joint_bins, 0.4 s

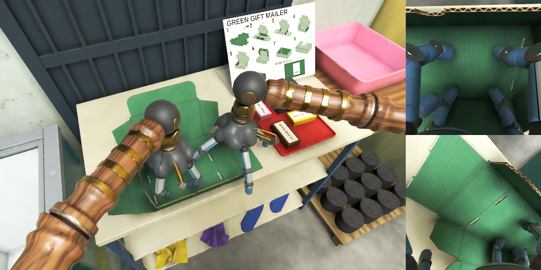R joints 43 56 -85 94 59 -91 -30, 692 -150 863, 2 11 -99, 20 97 11, 195, tips 0 -137 159, 138 0 162, 0 138 162, -138 1 162. L joints 23 64 -89 78 65 -85 2, 729 34 841, 0 0 -100, -58 82 0, 90, tips 0 55 179, 55 0 179, 0 -55 179, -55 0 179. Torso joints 393. Base. Camera 362 152 1530, 53 -33 -78, -53 -85 0

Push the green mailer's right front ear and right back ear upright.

137 141 124 137 132 110 127 255 128 128 128 128 128 128 128 128 128 134 127 133 128 128 128 128 128 128 128 119 128 128 128 128 128 128 128 128 128 129 128 129 128 128 128 128
